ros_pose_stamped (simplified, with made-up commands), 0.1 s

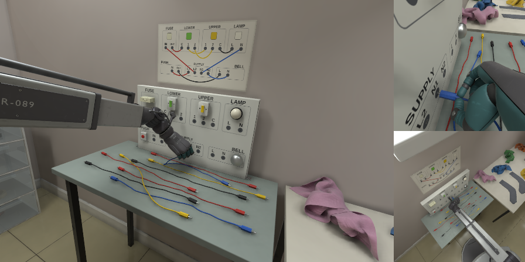R 773 107 842, 51 24 -82, 18 -97 -17, 0, tips 17 38 104, 20 53 102, 6 34 82, -8 31 75, -17 31 66. Base. Camera 239 -446 1191, 70 65 -29, 70 -71 8
pose: {position: {x: 0.7725, y: 0.1075, z: 0.8424}, orientation: {x: -0.953, y: -0.066, z: -0.277, w: 0.106}}
gripper: {position: 0.0000}
thumb: {thumb_x: 0.0165, thumb_y: 0.0378, thumb_z: 0.1041}
index: {index_x: 0.0203, index_y: 0.0528, index_z: 0.1020}
middle: {middle_x: 0.0064, middle_y: 0.0342, middle_z: 0.0825}
ring: {ring_x: -0.0084, ring_y: 0.0308, ring_z: 0.0748}
little: {little_x: -0.0172, little_y: 0.0307, little_z: 0.0665}
base: {forward: 0.0000, left: 0.0000, turn_left: 0.000}

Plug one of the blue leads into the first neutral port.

pose: {position: {x: 0.7770, y: 0.1089, z: 0.8428}, orientation: {x: -0.953, y: -0.065, z: -0.277, w: 0.106}}
thumb: {thumb_x: 0.0185, thumb_y: 0.0458, thumb_z: 0.1001}
index: {index_x: 0.0209, index_y: 0.0484, index_z: 0.0996}
middle: {middle_x: 0.0064, middle_y: 0.0332, middle_z: 0.0785}
ring: {ring_x: -0.0084, ring_y: 0.0300, ring_z: 0.0715}
little: {little_x: -0.0162, little_y: 0.0297, little_z: 0.0625}
base: {forward: 0.0000, left: -0.0001, turn_left: 0.000}
